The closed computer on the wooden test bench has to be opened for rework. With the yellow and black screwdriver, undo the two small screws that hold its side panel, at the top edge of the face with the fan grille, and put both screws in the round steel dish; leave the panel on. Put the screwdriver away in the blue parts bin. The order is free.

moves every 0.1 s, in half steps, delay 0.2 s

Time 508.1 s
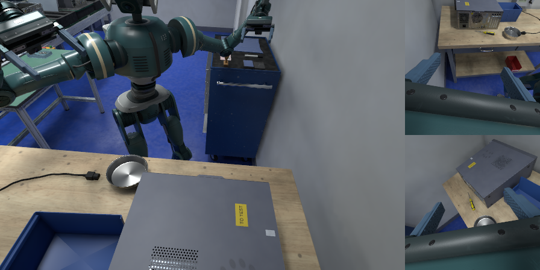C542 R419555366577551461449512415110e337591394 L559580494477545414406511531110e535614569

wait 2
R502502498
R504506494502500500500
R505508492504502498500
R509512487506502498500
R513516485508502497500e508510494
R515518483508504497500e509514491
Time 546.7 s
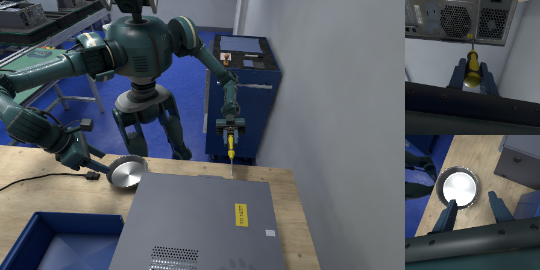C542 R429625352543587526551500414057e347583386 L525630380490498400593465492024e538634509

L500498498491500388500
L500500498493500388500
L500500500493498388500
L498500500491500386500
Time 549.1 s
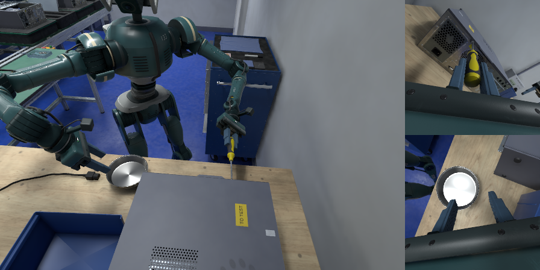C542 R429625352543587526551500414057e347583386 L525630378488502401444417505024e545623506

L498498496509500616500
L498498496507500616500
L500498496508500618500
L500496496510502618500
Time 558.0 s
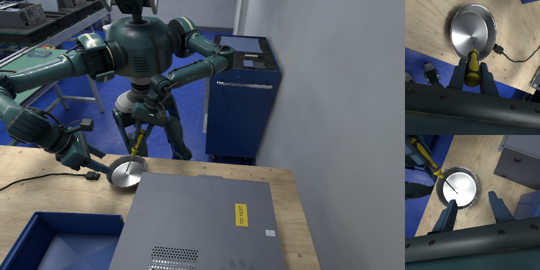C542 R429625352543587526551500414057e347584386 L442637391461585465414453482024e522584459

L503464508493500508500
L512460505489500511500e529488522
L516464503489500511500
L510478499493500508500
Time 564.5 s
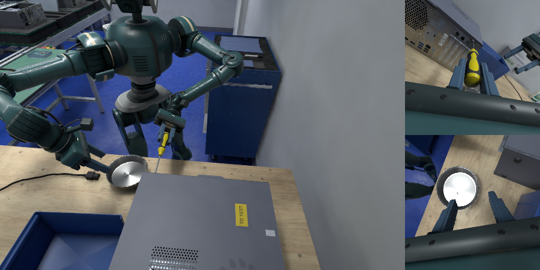C542 R429625352543587526551500414057e347583386 L467630382489507401423437504024e535601471

L502502494509500616500
L500502494509500616500
L500504496511500616500e473590544
L500504496511502614500
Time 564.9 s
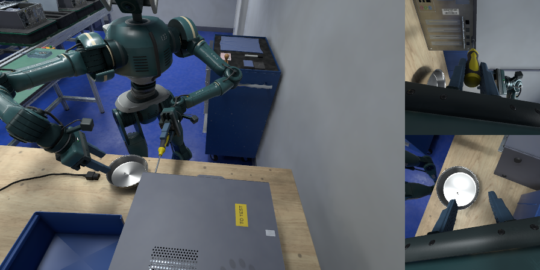C542 R429625352543587526551500414057e347583386 L467630382485500401500400500024e534623482

L502504496509502614500
L500504496509500616500e440584540
L498504496511500616500
L498504496511502616500
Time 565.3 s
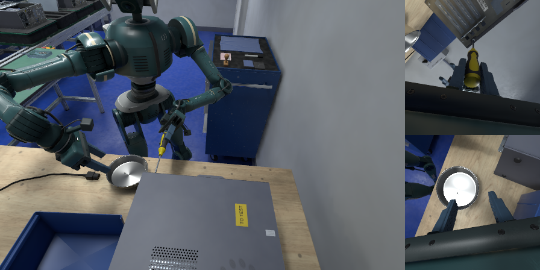C542 R429625352543587526551500414057e347583386 L467629382487494401576436494024e524642492

L498506496509502616500
L498506496509502616500
L498504496509502616500e409538522
L498504496509502616500
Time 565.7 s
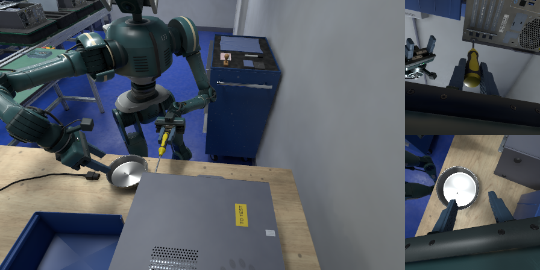C542 R429625352543587526551500414057e347583386 L467629382493491401598518492024e503657500

L498504496509502616500e427518511
L498502496509502616500e462506500
L498502496509502616500e492498493
L498502496509502616500e507496488
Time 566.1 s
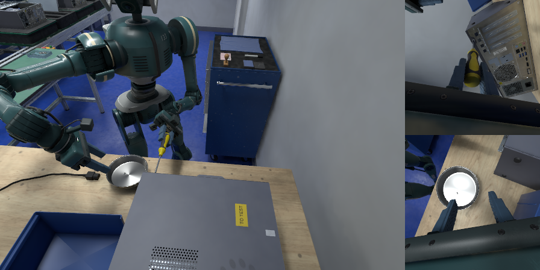C542 R429625352543587526551500414057e347583386 L467630382500494400548587495024e488661503

L498502496507502616500e505498488
L498502496507502612500e501498490
L498500504507500576500e500500500
L499500514504500530500
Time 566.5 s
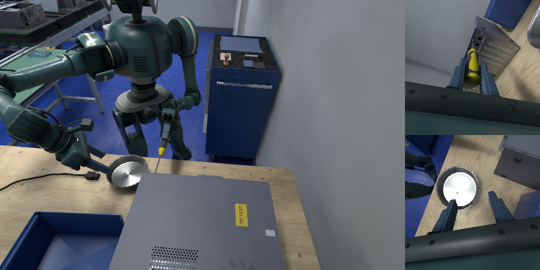C542 R429625352543587526551500414057e347583386 L467630382501501400464593500024e488660502

L499500514
hold
hold
hold
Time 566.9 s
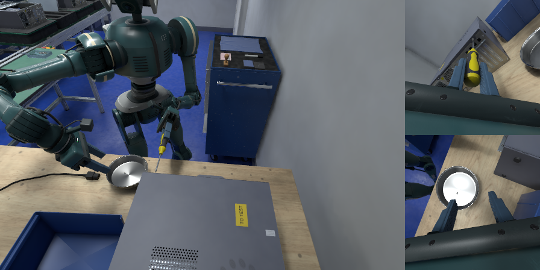C542 R429625352543587526551500414057e347583386 L467630384501503400452588502024e488661503

L500500500495500452500
L500498502492500402500e569484490
L502500502493500386500
L502500502493500386500
L500498502493500386500e583460477
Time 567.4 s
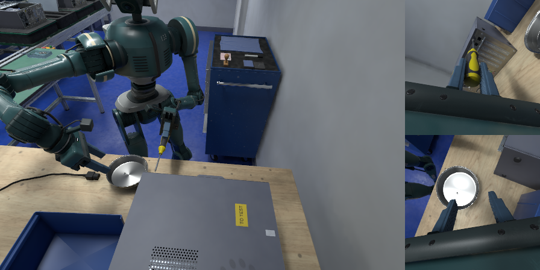C542 R429625352543587526551500414057e347583386 L467630384501498400498600498024e500658501

L502498500493500388500
L502500500493500388500e578446471
L500500502493500386500
L500498502493500386500
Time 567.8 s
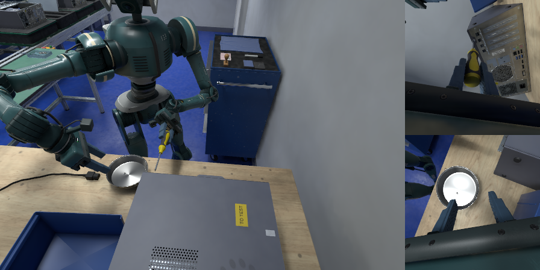C542 R429625352543587526551500414057e347583386 L467630385497493400576565493024e518648496

L500498500493500388500e560428464
L500498500493500388500
L500498500493500386500e544418463
L498498502491500386500
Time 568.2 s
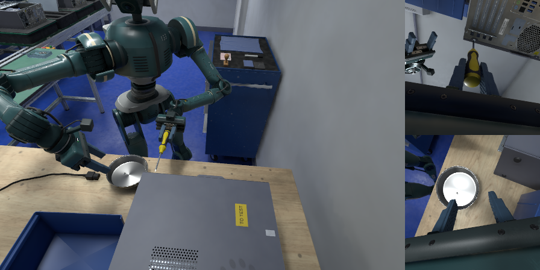C542 R429625352543587526551500414057e347583386 L467630385490492401598483491024e531633488

L498498502491498386500e527412458
L500500500493498388500
L500500500493500388500e509404455
L498500500493500386500
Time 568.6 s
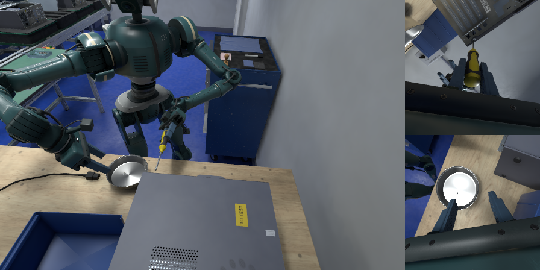C542 R429625352543587526551500414057e347583386 L467630386485497401549413495024e537613480

L498498500493498386500e487404453
L498500500493498386500
Re500500500 L498500502493500386500e463406454
L498500502493500386500
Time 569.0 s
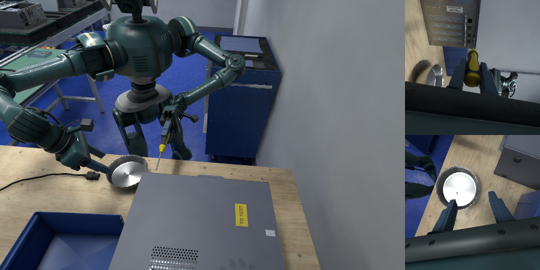C542 R429625352543587526551500414057e347583386 L468630386486504401465406501024e535592470

L500500502491498388500e437414454
L500500500491498388500e442436464
L500500500493498386500e467476480
L502502502493500386500e490502493
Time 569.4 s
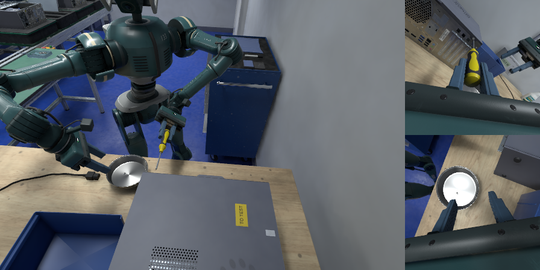C542 R429625352543587526551500414057e347583386 L468630386492507401406467505024e523574460

L502500502493500386500e496512494
L502500502491500386500e496518494
L500500502491500386500e500522496
L500500502493498386500e502528498
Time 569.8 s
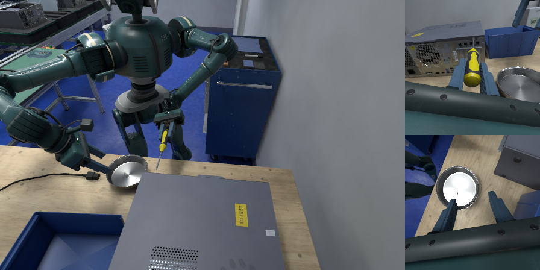C542 R429625352543587526551500414057e347583386 L468631387498506400415552504024e521576459

L502500502493498394500e500518498
L500500502496500434500e498508498
hold
L500500500500500496500
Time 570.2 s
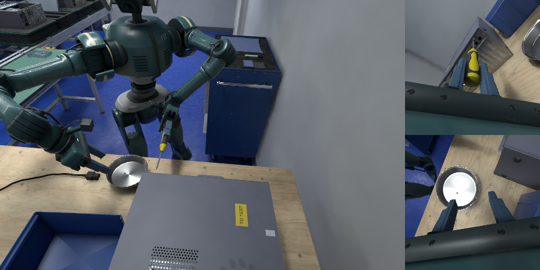C542 R429625352543587526551500414057e347583386 L469631387501500400478597500024e521579458

hold
L500500498
L500498494
L501498490500502498500
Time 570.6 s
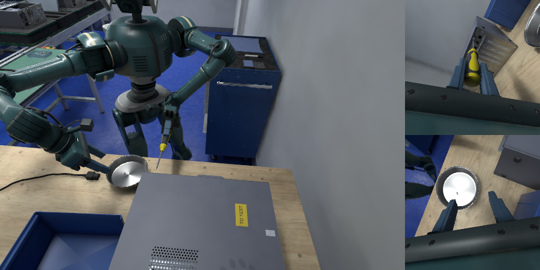C542 R429625352543587526551500414057e347583386 L469631387501500400482598500024e521579458

L501498490
L499500492
L497500490
L499500488
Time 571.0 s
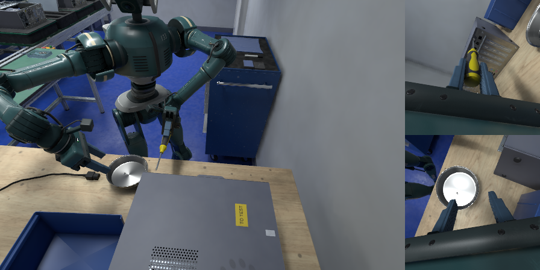C542 R429625352543587526551500414057e347583386 L469631385500500400483599500024e520579458

L499500488e504508502
L499500490e508516503
L501500492
L501498492502500500500
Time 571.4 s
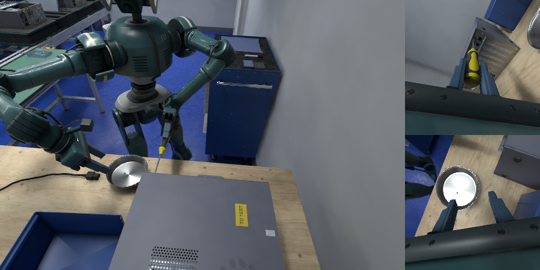C542 R429625352543587526551500414057e347583386 L468631383500500400483599499024e521581458

hold
hold
hold
L502502498
L504504502
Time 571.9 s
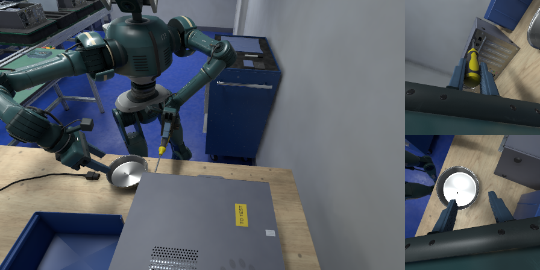C542 R429625352543587526551500414057e347583386 L468630383500500400483599500024e521581458

hold
L502500498
L499498492
L499498490
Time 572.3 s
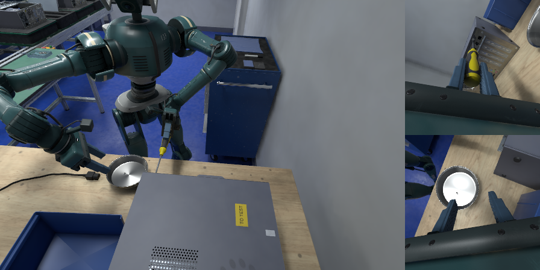C542 R429625352543587526551500414057e347583386 L469631383500501400483599500024e522581458

hold
hold
hold
L498498496
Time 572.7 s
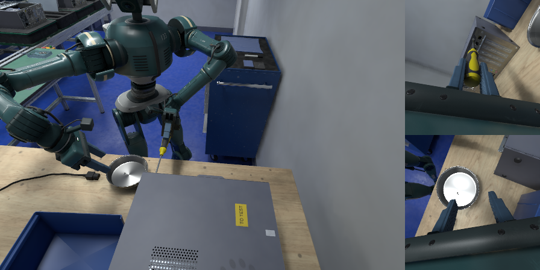C542 R429625352543587526551500414057e347583386 L469631383501501400483599501024e521581458

L498498502
hold
hold
L500498498
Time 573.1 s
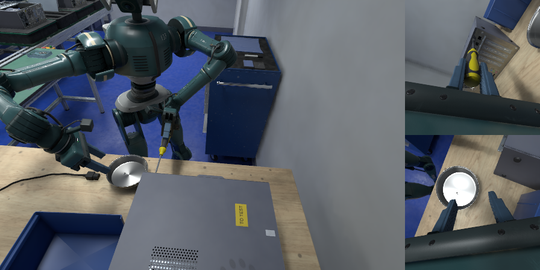C542 R429625352543587526551500414057e347583386 L469631383500501400483599501024e522581458

L500500496
L500500494
L499500492
hold
